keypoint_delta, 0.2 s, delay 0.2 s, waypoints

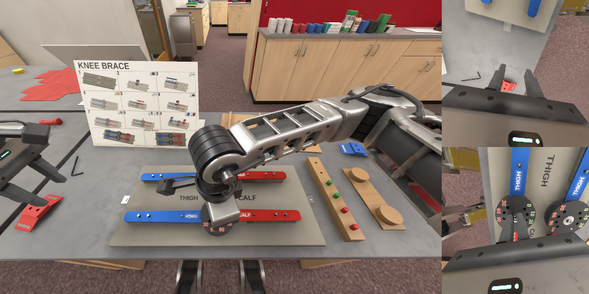R -8 357 126, 0 100 0, -31 0 95, 8. L -350 276 141, 0 100 0, 1 0 -100, 40. Base. Head 0 47. Camera 427, 0 73 68, 100 0 0

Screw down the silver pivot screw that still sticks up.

R500500500487499508512499494 L500500500 B500500500
